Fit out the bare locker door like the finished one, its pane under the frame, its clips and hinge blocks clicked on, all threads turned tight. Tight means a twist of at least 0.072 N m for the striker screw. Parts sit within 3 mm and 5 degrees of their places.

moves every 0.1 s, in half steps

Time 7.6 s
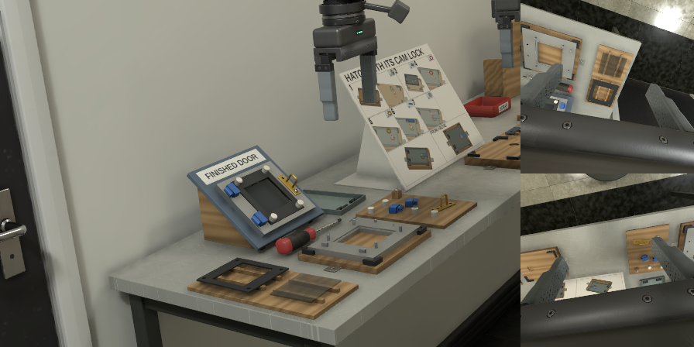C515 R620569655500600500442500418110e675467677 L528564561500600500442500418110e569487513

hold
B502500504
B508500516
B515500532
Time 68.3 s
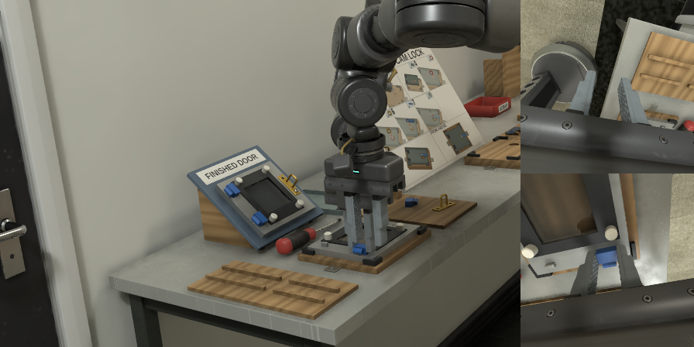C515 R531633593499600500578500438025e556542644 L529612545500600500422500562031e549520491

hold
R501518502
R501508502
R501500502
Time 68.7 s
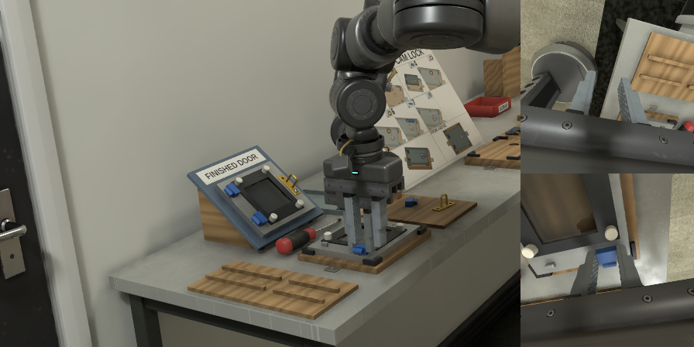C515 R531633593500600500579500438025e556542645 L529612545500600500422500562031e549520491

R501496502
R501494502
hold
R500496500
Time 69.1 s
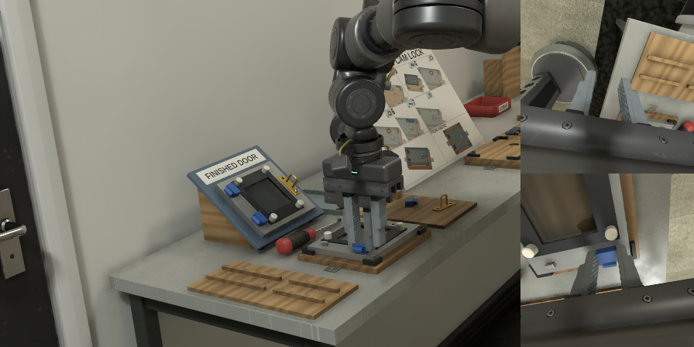C515 R531633593500600499579499438025e556541645 L529612545500600500422500562031e549520491

hold
R500498500503500501510
R503502501503500501507
R503504501
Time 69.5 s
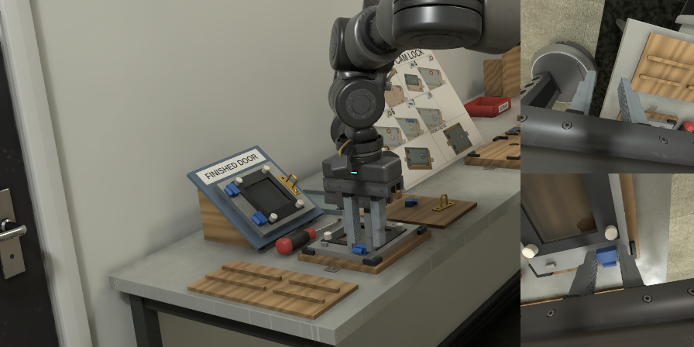C515 R531633593500600500578500438034e556541645 L529612545500600500422500562031e549520491

hold
R500502500
hold
hold
hold
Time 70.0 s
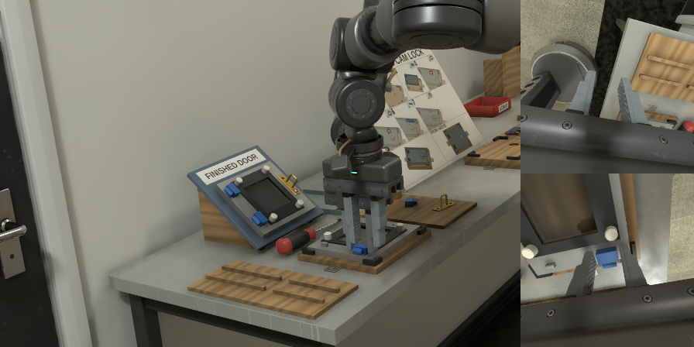C515 R531633593500600500578500438032e556542644 L529612545500600500422500562031e549520491

hold
R500488500
R502476504500496500500
R508474518500476500500
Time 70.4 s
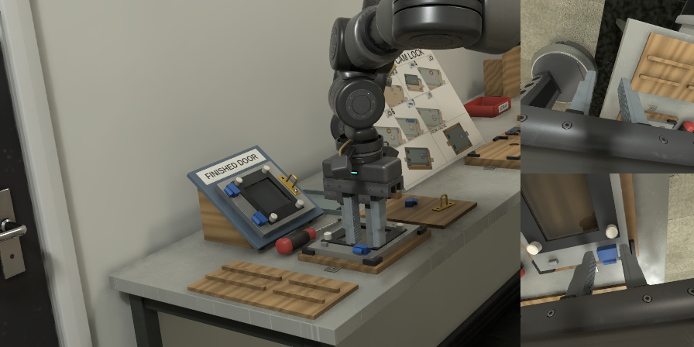C515 R531630594500600500580500441032e556540645 L529612545500600500422500562031e549520491

R518480538500452500506e498464542
R532486565499438498500e498460566
R540488583499432498500
R544492594500430500500
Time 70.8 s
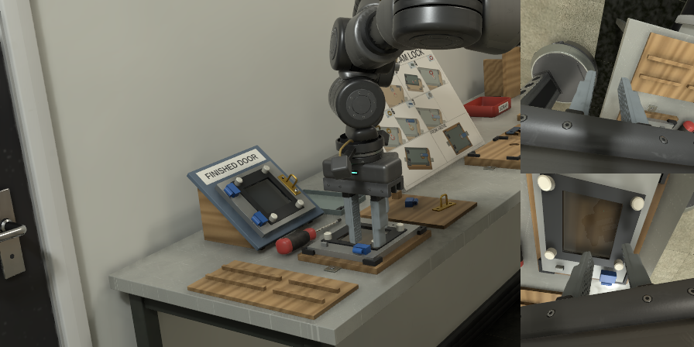C515 R538627608500600500598500483038e556532658 L529612545500600500422500562031e549520491

R548496599500430500500
R548498597500432500500
R548500597502434499500
R548502599502434499500e521478587
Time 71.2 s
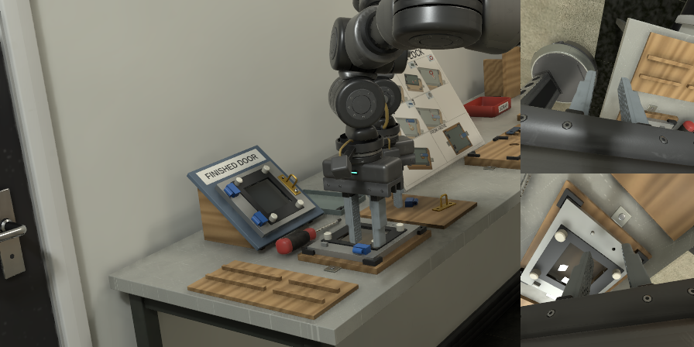C515 R548627629499600500595501532038e558527679 L529612545500600500422500562031e549520491

R547504600501434497500e526480587
R546504598499432498500e530486587
R548506597500432500500
R546508593500430500500
